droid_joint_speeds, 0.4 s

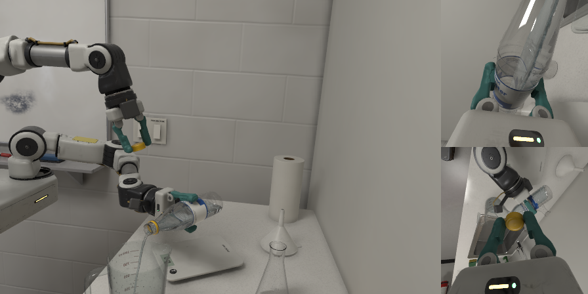R joints -67 26 -73 82 -149 -71 -138, 520 -63 1252, 33 9 -94, 68 67 30, 30. L joints 28 97 85 92 -12 -41 6, 655 -76 1102, 91 -41 0, 0 1 -100, 59. Torso joints 717. Camera 788 -735 1402, -11 97 -21, 99 12 6

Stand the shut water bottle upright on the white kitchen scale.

[0.00, 0.00, 0.00, 0.00, 0.00, 0.00, 0.00, 0.70, 0.00, 0.35, 0.14, -0.06, -0.09, 0.08, 0.26, 0.24, 0.001]
